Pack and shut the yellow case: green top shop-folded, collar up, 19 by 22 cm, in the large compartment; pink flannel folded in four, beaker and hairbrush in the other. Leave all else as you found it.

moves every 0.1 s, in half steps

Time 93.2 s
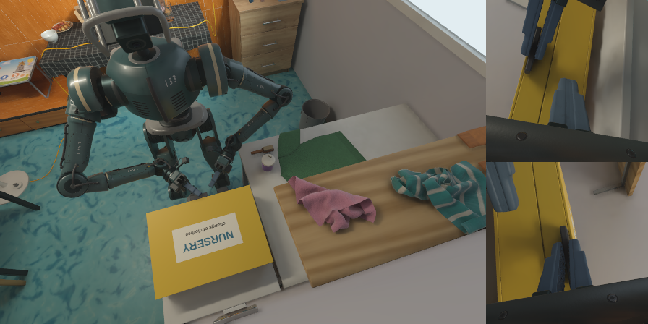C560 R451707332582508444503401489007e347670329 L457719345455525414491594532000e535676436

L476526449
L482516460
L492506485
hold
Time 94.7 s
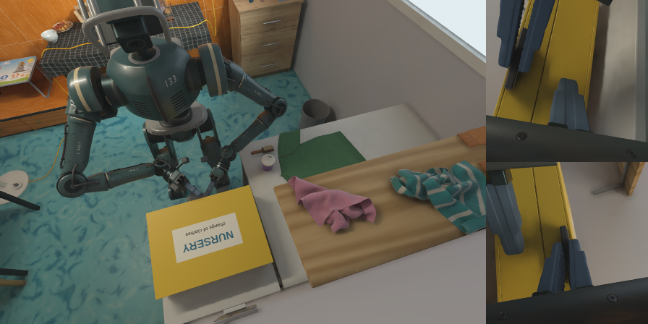C560 R451707332582508444503401489007e346669329 L451723335455525414491594533000e530683428

L490498485
L492498485
L492498485
L490498485
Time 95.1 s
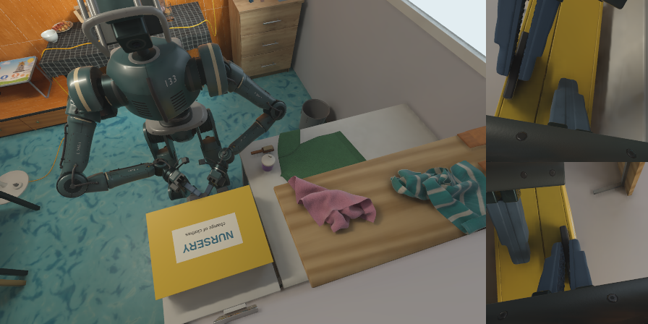C560 R450707331582508443503401489008e346669329 L450722332455526414491594533000e529684424

L492498487
hold
R505498509
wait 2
L501498494
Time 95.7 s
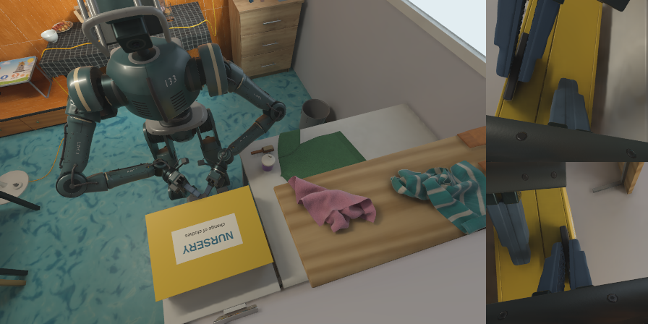C560 R450707331582508443503401490007e346669329 L449722331455526414491594533000e529685423

L503500495
L505502495
L507502495
L507504493
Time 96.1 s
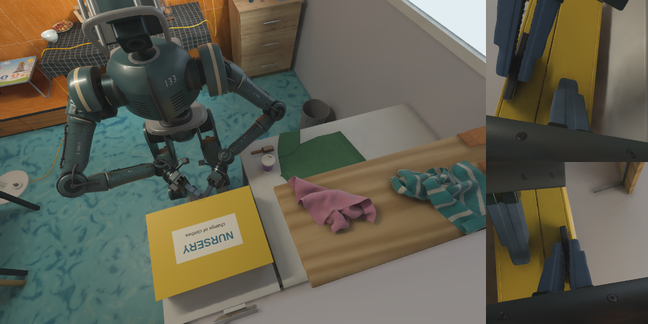C560 R450707331582508443503401489007e346669329 L449723331454525415491594533000e529685424

L505506493
L505508493
L505508493
L505508491
